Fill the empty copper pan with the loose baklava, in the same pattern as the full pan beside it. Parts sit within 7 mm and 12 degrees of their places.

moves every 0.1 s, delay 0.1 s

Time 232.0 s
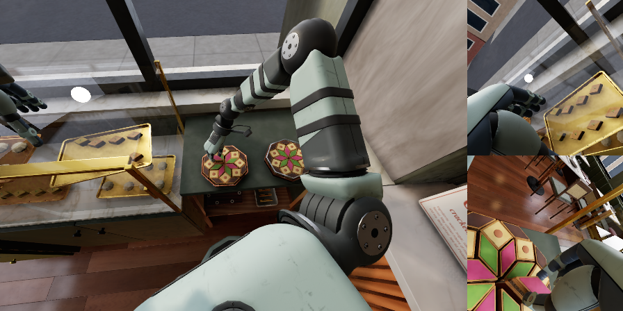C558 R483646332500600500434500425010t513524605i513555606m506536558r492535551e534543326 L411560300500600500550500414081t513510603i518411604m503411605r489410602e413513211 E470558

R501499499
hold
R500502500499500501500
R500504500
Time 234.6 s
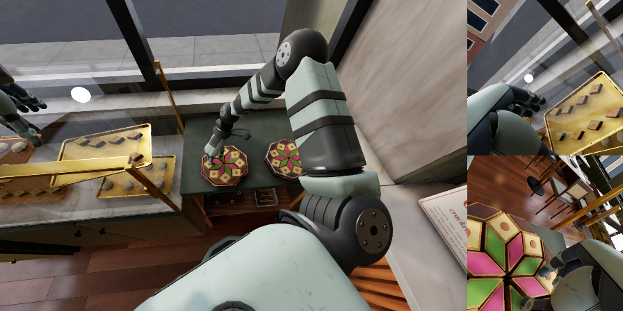C558 R483651332499600499434499425018t513518604i513561605m505536562r492534555e532547328 L411560300500600500550500414081t513510603i518411604m503411605r489410602e413513212 E470558

R502484498t500493500i500507500
R505482498t500490500i500510500
R515478499t500488500i500511500
R526476500t500490500i500509500
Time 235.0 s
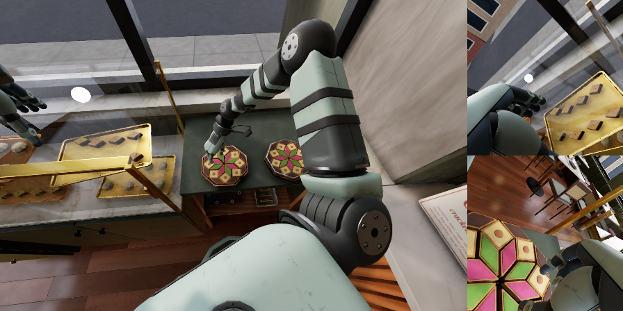C558 R484645332499600499434499425026t512513604i513567605m505536562r492534555e534542326 L411560300500600500550500414081t513510603i518411604m503411605r489410602e413513212 E470558

R535477500
R540480499
R543483499e529485489
R544486500
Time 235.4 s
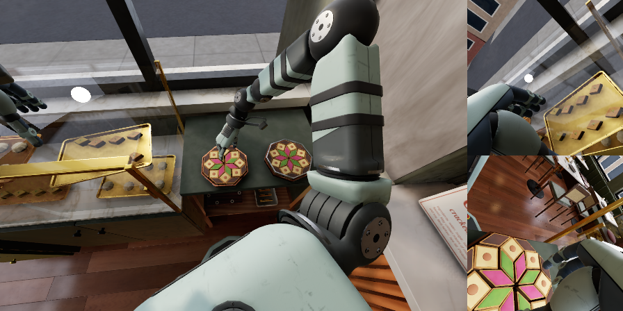C558 R497636332499600499434499425040t512503604i513576605m505536562r492534555e544533321 L411560300500600500550500414081t513510603i518411604m503411605r489410602e413513212 E470558

R544488500
R541491500
R536493499
R530495499
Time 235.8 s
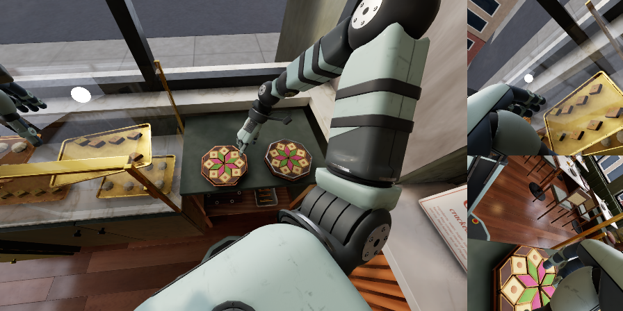C558 R515630333499600499434499425041t512503604i513576605m505536562r492534555e555528316 L411560300500600500550500414081t513510603i518411604m503411605r489410602e413513212 E470558

R521497499
R513498499
R506499499
hold
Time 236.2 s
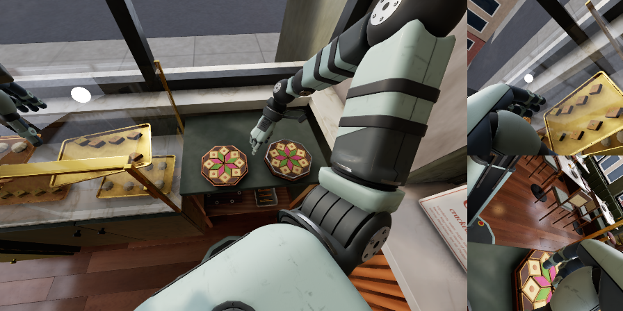C558 R524629333499600499434499425041t512503604i513576605m505536562r492534555e558526314 L411560300500600500550500414081t513510603i518411604m503411605r489410602e413513212 E470558

hold
hold
hold
hold
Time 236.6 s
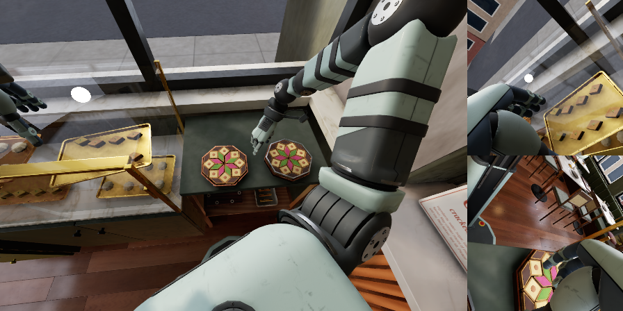C558 R525629333499600499434499425041t512503604i513576605m505536562r492534555e558526314 L411560300500600500550500414081t513510603i518411604m503411605r489410602e413513212 E470558

hold
hold
hold
hold
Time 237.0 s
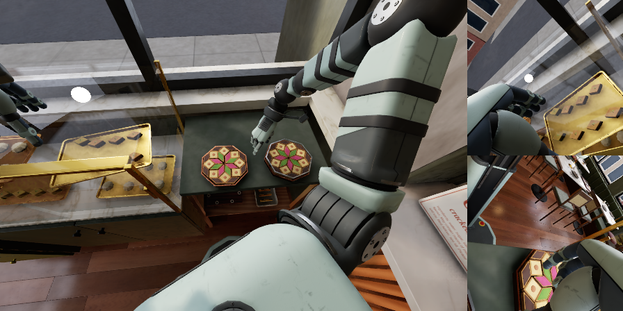C558 R525629333499600499434499425041t512503604i513576605m505536562r492534555e558526314 L411560300500600500550500414081t513510603i518411604m503411605r489410602e413513212 E470558

done
